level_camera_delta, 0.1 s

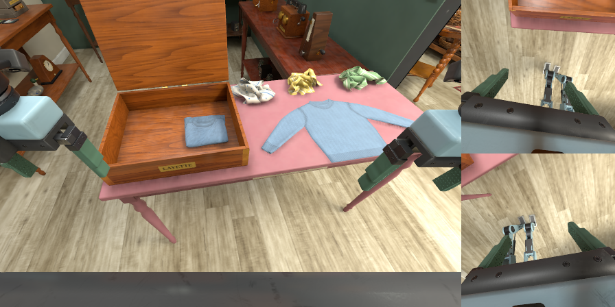R 268 253 142, -1 100 0, 100 1 0, 110. L -266 252 166, 0 100 0, 100 0 0, 110. Base. Head 0 52. Camera 535, 0 79 62, 100 0 0

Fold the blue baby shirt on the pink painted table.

R500500500 L500500500 B514464506
